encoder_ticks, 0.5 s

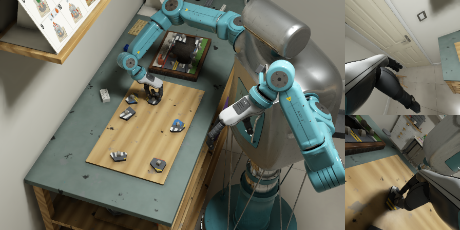R joints 88 63 -112 85 -63 85 45, 351 -388 38, 0 -1 -100, -86 50 0, 5, tips 15 32 125, 16 59 126, 7 44 74. L joints 129 59 -61 105 95 -115 46, 387 310 532, 0 0 -100, -100 0 0, 96, tips 15 12 123, 21 -106 124, 4 -106 125. Torso joints 329. Base. Camera 865 1055 1509, -27 -64 -72, -93 37 2
3047,2761,768,3015,1336,3012,2557,5,15,32,125,16,59,126,7,44,74,3513,2721,1357,3240,3124,737,2572,96,15,12,123,21,-106,124,4,-106,125,329,0,0,2048

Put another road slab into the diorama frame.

3119,2833,793,3094,1331,3093,2595,2,15,33,124,16,57,126,7,44,72,3513,2720,1357,3241,3125,736,2573,96,15,12,123,21,-106,124,4,-106,125,329,0,0,2048
